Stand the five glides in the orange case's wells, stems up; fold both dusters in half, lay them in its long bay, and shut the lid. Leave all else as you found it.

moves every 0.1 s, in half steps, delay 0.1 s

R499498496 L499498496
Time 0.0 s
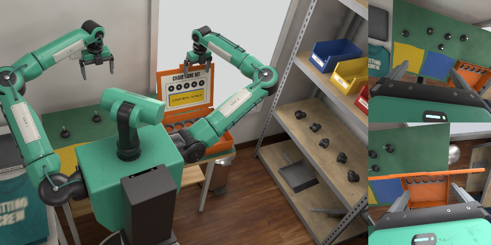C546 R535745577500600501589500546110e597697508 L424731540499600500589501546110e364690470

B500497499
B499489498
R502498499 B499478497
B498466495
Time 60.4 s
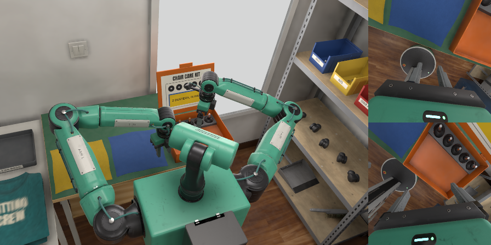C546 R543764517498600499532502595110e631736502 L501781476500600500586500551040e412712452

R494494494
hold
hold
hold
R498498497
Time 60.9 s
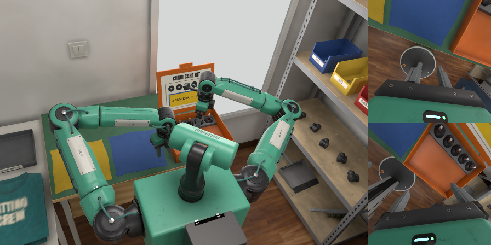C546 R542764517500600500530500595110e629734503 L501781476500600500586500551040e412713452

hold
R496496493
hold
hold
hold
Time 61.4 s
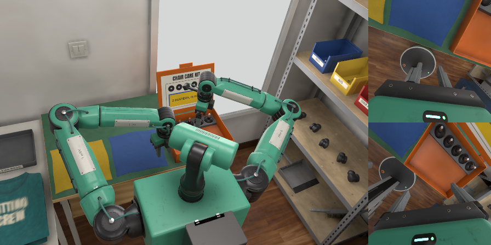C546 R541764516500600500531500595110e629734503 L501781476500600500586500551040e412713452

R491504497500496500496 L488500503500492500500
R479510497501492502490 L472504509499484498500
R467516498501488502500 L458506516499474498500
R460518501501486502492 L450508519501468497500
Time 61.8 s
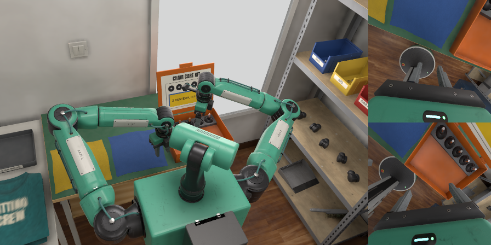C546 R540765516500600500528500596100e628734504 L498782478500600500583500556040e410713450

R452524501499482503500 L447508521501464497500
R448528499499482503492 L445510522499464498500
R444530499499480503500 L445510522499464498500
R444530499501480502491e453508520 L445508522499464498500e469504475
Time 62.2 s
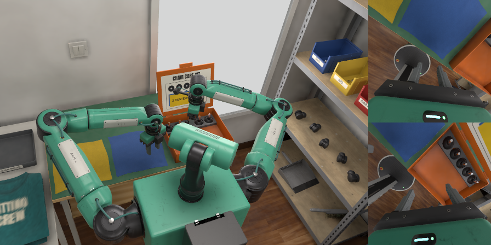C546 R530770517498600499516501599084e621737507 L488784482502600500567499575040e402715446

R444530499502480503500 L445508522501464497500
R444528499501480504492 L445508522501464497500
R444530499499480503500 L447510521499464498500
R443532502499480503492 L446510524499464498500
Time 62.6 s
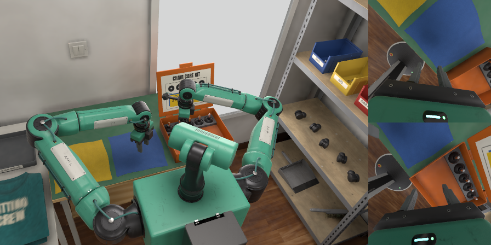C546 R519776517496600499502501600067e611739511 L476786487504600500545498589040e395716440

R445530501501480504500 L446508524499464498500
R447530500502480503492 L445508522499466498500
R448532499502480503500 L445508522499464498500
R448534499501480504493 L448510523501464497500
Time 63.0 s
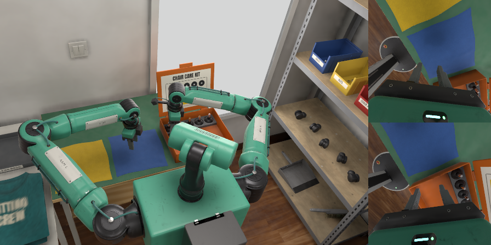C546 R507783518495600499487501599051e601743514 L465788493505600500521499598040e390719435

R452538501499482503500 L446510524502464499500e483506482
R458544499501484502497 L446510524500464500500e488502486
R467548501501488502500 L446512524499464498500
R476552500501492502500e477524501 L450520522499466498500
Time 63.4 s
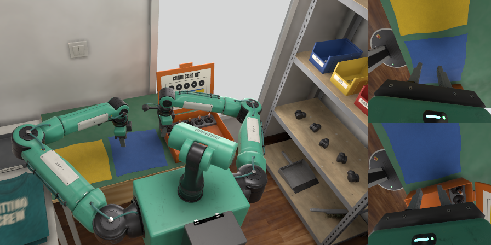C546 R497792518493600498474500597041e592747515 L453791498506600501494499600040e386720431

R484548498501494502500e486520500 L453542520499470498500
R493540497 L463562517500474500500
R499530498 L480566509500484500500
R500522500 L492552503
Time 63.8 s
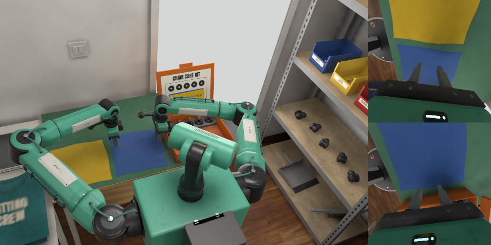C546 R493802518493600498469500595041e589751515 L444799503507600502472500596040e383725429

R502516499 L501532497
R501512497 L502516499
R501508497 L502506499
L502504499
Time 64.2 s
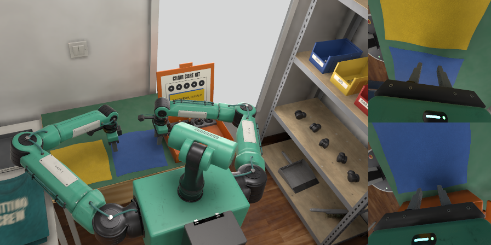C546 R493806518493600498469500595041e589754515 L443807503507600502470500595040e383729430

R502500499
hold
hold
hold
hold
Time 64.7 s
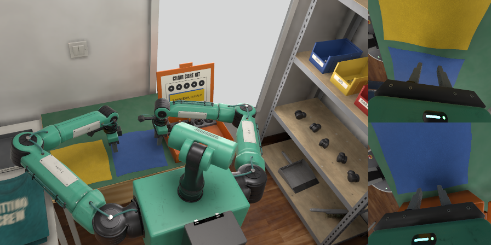C546 R493807518493600498469500595041e589754515 L443808503507600502470500595040e383729430

R504498499 L503496498
hold
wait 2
R503512501500498500500 L502512496500498500500
R507528503500496500500 L503528493500496500500
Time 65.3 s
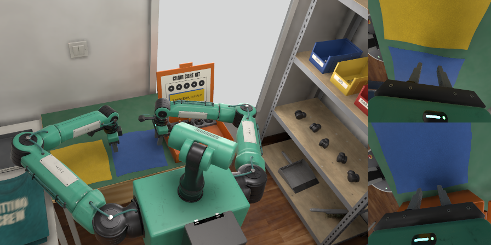C546 R493807518493600498469500595041e590754515 L443808503507600502470500595040e383729430

R507540503500494500500 L503540493500494500500
R506544501 L503544493
R504540499 L504540495
R502530499 L502530496e507512510
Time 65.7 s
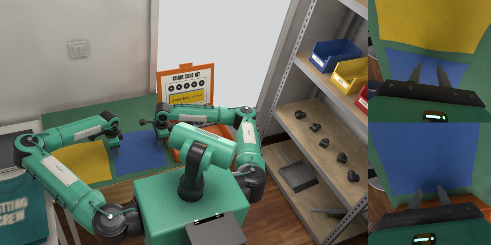C546 R494814519493600498466500594041e590758515 L443815502507600502467500594040e383733431

R502522499 L502522499
R501516497 L500516500
hold
R502506499500500500497 L501506497
